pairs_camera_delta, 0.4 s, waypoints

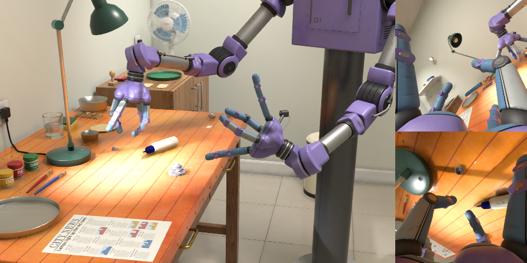R -252 -4 1973, -16 98 14, 94 20 -29, 37, tips 0 -28 179, 143 0 160, 0 28 178, -146 0 157. L 90 -47 1639, -86 -51 6, 21 -25 94, 75, tips 0 47 179, 143 0 160, 0 -47 179, -144 0 160. Camera 681, -1 -95 -30

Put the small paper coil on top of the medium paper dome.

R: position x=-58 y=+3 z=+61 rotation rx=+9.4 ry=-3.7 rz=-10.9 grip=+1 thumb thumb_x=+0 thumb_y=+0 thumb_z=-1 index index_x=+3 index_y=+0 index_z=-3 middle middle_x=+0 middle_y=+1 middle_z=+0 ring ring_x=+0 ring_y=+0 ring_z=+0 | L: position x=+0 y=+0 z=+0 rotation rx=+0.0 ry=+0.0 rz=+0.1 thumb thumb_x=+0 thumb_y=+0 thumb_z=+0 index index_x=+4 index_y=+0 index_z=-4 middle middle_x=+0 middle_y=-1 middle_z=+0 ring ring_x=-3 ring_y=+0 ring_z=-3
